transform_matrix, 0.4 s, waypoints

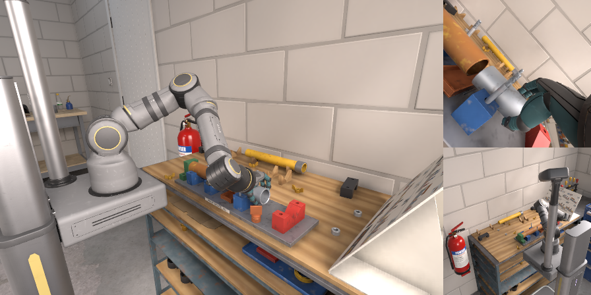R 368 -307 72, 39 4 -92, 91 10 40, 40, tips 13 13 104, 18 66 105, 4 66 105. Base. Camera -130 -712 411, 63 72 -28, 75 -66 -4
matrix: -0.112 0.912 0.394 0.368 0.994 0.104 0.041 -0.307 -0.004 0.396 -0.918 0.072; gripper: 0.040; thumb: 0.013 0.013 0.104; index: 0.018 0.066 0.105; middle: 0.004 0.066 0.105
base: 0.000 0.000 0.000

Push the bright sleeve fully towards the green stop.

matrix: -0.113 0.917 0.383 0.367 0.994 0.109 0.031 -0.290 -0.013 0.384 -0.923 0.073; gripper: 0.025; thumb: 0.015 0.039 0.099; index: 0.017 0.046 0.101; middle: 0.004 0.057 0.104
